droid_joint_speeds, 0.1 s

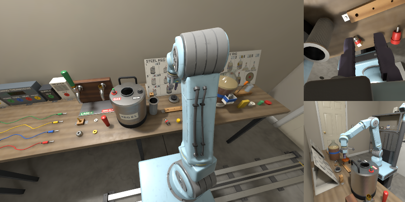R joints -12 20 -24 105 -8 67 -23, 516 -52 189, 0 0 -100, -19 -98 0, 25. Torso joints 396. Camera 18 169 633, 67 -13 -73, -19 -98 0

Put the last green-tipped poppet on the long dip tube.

[0.52, 0.30, 0.03, 0.02, 0.29, -0.35, -0.49, 0.65, 0.000]
